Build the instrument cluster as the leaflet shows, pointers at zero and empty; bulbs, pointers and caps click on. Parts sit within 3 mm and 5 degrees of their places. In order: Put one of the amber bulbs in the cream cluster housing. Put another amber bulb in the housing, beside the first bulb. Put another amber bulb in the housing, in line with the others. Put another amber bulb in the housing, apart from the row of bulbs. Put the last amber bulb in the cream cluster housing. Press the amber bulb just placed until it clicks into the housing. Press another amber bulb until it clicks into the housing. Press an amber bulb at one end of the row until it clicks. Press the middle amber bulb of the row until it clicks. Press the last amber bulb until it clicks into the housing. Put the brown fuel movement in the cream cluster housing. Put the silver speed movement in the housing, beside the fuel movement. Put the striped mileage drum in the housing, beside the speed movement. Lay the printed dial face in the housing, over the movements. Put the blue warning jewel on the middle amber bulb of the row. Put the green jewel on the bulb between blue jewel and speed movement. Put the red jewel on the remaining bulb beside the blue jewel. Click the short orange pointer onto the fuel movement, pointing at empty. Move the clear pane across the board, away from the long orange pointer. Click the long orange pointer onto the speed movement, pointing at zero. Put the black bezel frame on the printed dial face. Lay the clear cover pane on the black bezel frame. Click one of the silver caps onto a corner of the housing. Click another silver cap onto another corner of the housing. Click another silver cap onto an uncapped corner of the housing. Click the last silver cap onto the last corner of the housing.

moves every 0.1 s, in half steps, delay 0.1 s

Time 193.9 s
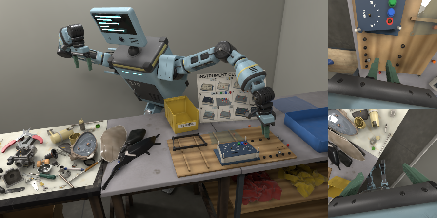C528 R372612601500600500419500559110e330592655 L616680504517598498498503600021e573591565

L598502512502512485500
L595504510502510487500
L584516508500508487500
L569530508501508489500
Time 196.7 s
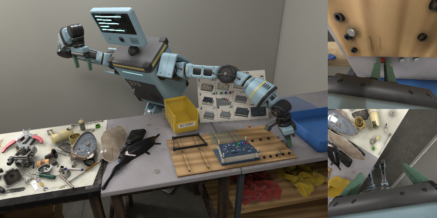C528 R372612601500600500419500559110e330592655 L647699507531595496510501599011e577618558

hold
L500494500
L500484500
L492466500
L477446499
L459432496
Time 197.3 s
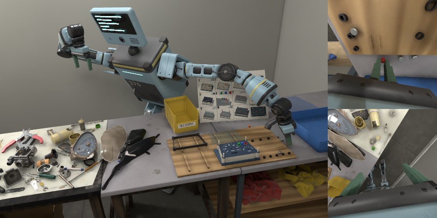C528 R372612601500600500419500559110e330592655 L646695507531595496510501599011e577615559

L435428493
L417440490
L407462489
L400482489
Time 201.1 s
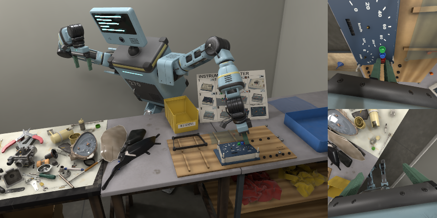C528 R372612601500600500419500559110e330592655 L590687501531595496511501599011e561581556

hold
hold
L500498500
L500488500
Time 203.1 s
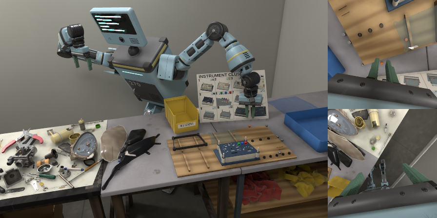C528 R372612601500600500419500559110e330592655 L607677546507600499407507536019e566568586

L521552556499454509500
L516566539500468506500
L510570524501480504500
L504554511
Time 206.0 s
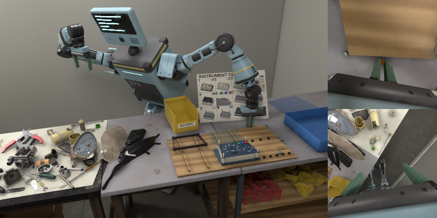C528 R372612601500600500419500559110e330592655 L612700558500600500400500501011e576582585

L498464492500496500500
L494442481500486500500
L486430462500472500500
L480430441500458500500
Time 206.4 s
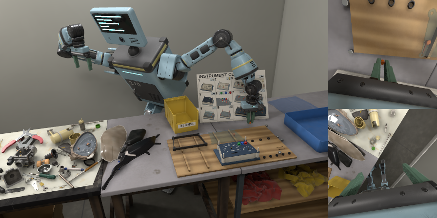C528 R372612601500600500419500559110e330592655 L611690555501600500400501494011e573577585

L475446426501448502500
L473468418501440502500
L472486415500438500500
L473494412500438500500
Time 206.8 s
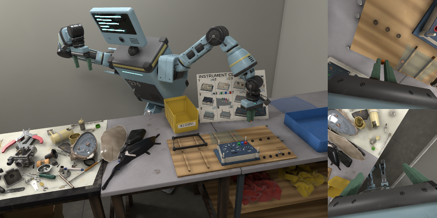C528 R372612601500600500419500559110e330592655 L605680539500600500411500454011e564571575

L471498413498436501500
L471502413498436501500
L471500413500436500500
L471500413500438500500
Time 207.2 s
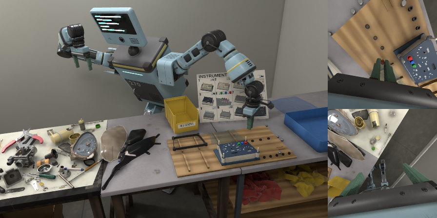C528 R372612601500600500419500559110e330592655 L598680519500600500443500418011e557574559

L471500413500438500500
L472500415500436500500
L475500420500440500500
L478500429498448501500
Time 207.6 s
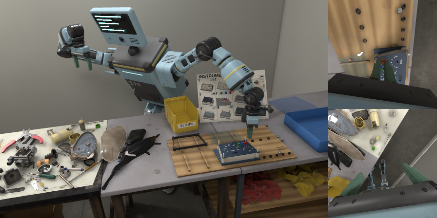C528 R372612601500600500419500559110e330592655 L591680500500600500488500401011e548580546

L481504445498460501500
L487508464500474500500
L495514483500488500500
L498520494498496501500
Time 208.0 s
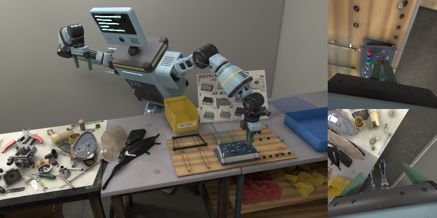C528 R372612601500600500419500559110e330592655 L588681489499600500514500401011e544587538

L500518500
L500510500
hold
hold
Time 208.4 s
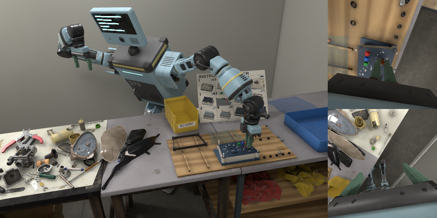C528 R372612601500600500419500559110e330592655 L588684489499600499515499401011e545589537

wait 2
L500504500
L500508500499500498500
L502510499
L500508500
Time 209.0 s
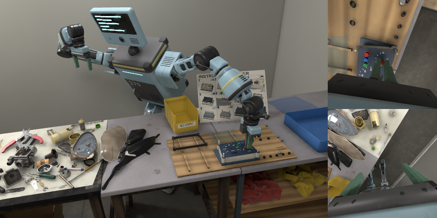C528 R372612601500600500419500559110e330592655 L588686489500600499515499401011e545589537

L500508500
L500506500
L500506500
hold
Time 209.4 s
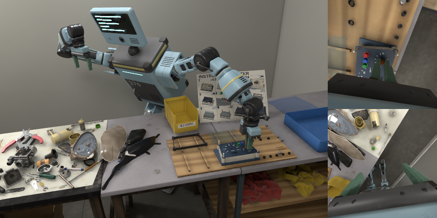C528 R372612601500600500419500559110e330592655 L588687489500600499515499401011e545590537

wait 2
L500506500
L500512500
L500516500
L500518500
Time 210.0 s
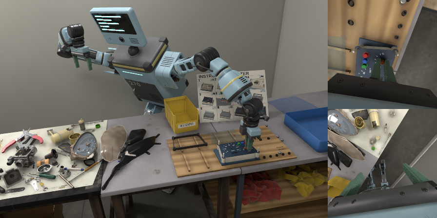C528 R372612601500600500419500559110e330592655 L588687489500600499515499401011e545590537

L500514500
L501506502
L500500500
L500496500
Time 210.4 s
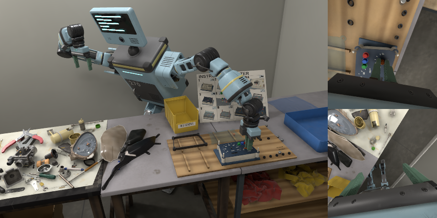C528 R372612601500600500419500559110e330592655 L588688489500600499515499401011e545590537

hold
hold
L500494500500500500540
L500494500500500500540
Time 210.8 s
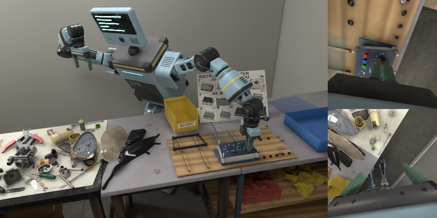C528 R372612601500600500419500559110e330592655 L588688489500600499515499401011e545590537

L500494500500500500540
L501500502500500500531
L500502500
hold
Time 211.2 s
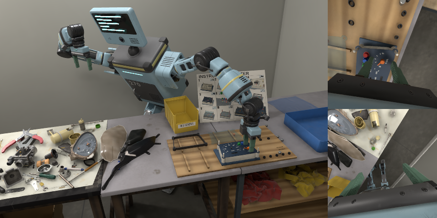C528 R372612601500600500419500559110e330592655 L588687489500600499515499401059e545590537

hold
hold
L500494500
L500484500
L499476502500504500500
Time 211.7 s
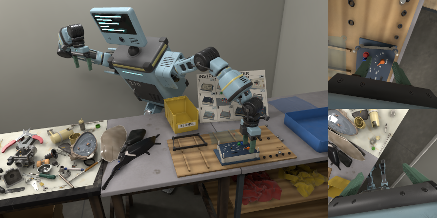C528 R372612601500600500419500559110e330592655 L588686489500600499515499401059e545590537

L498472507502514499500
L495476512502526499500
L491488519500540500500
L489498524500552500500
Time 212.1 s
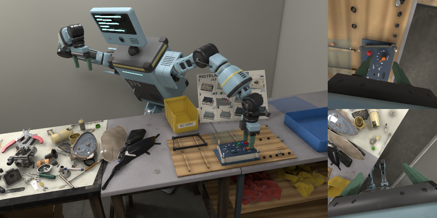C528 R372612601500600500419500559110e330592655 L587681490500600500504500400059e544585539

L487500527500558500500
L487500527500560500500
L487500527500562500500
L487500527500562500500
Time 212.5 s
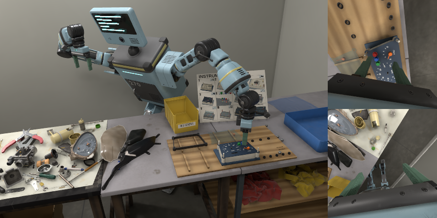C528 R372612601500600500419500559110e330592655 L585681496500600499462499408059e547580545

L485500527500562500500
L486500529502562499500
L488500529502562499500
L487500527500560500500
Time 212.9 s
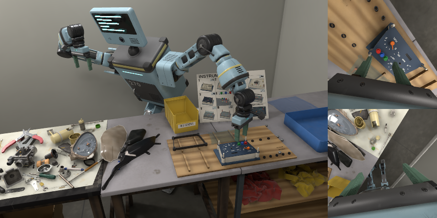C528 R372612601500600500419500559110e330592655 L582681502501600500423500436059e550575551

L487500527500560500500
L486500529500562500500
L486500529500562500500
L487500527500562500500
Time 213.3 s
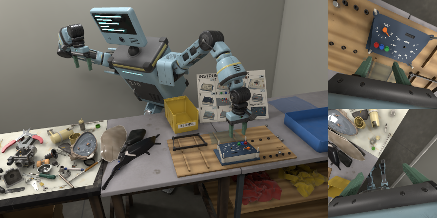C528 R372612601500600500419500559110e330592655 L579681508501600499402501478059e554572558

L487500527502562499500
L485500527502560501500
L485500527501560502500
L488500529500562500500
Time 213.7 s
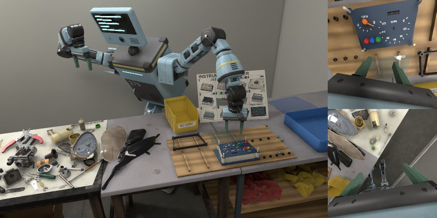C528 R372612601500600500419500559110e330592655 L576681515501600500405501531059e558570566

L488500529500562500500e510492526
L487500527500560500500
L487500527500560500500
L485500527500562500500
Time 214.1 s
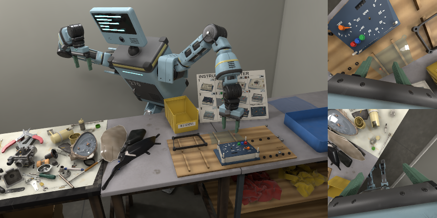C528 R372612601500600500419500559110e330592655 L574681521501600499426501567059e560569571

L488500529502562499500
L489502526502556499500
L488502522500548500500
L491512517500538500500
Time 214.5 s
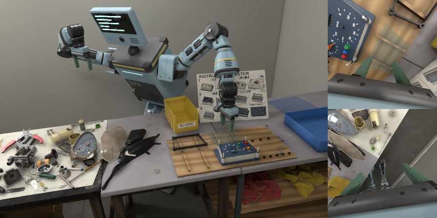C528 R372612601500600500419500559110e330592655 L571681527502600500464501593059e563568578

L495528510500524500500
L497536505501512502500
L499532502
L501520502
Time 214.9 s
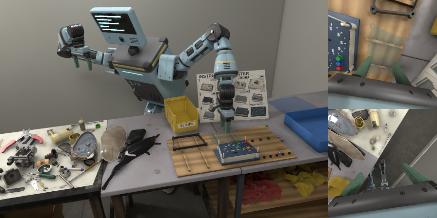C528 R372612601500600500419500559110e330592655 L570687530501600499484501599059e566572577

L500508500
hold
hold
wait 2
L500502500500500500540
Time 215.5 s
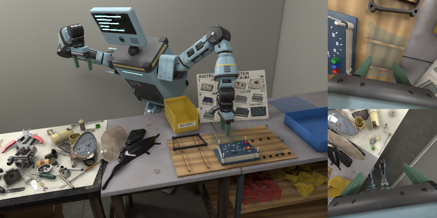C528 R372612601500600500419500559110e330592655 L570689530501600499483501599059e566572576

L500504500499500498540
L502504499499502498540
L499504498500502500529
L500512500
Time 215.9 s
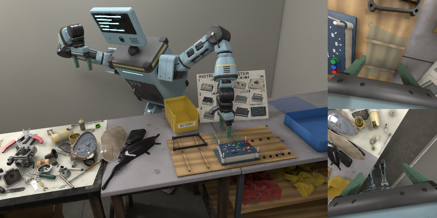C528 R372612601500600500419500559110e330592655 L570689530502600499484501599096e566572575

L500520500
L500524500
L500524500
L500520500
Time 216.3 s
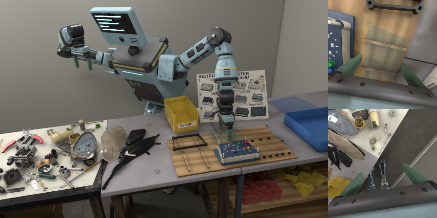C528 R372612601500600500419500559110e330592655 L570694530501600499484501599110e567575572

L500514500
L500510500
L500506500
hold
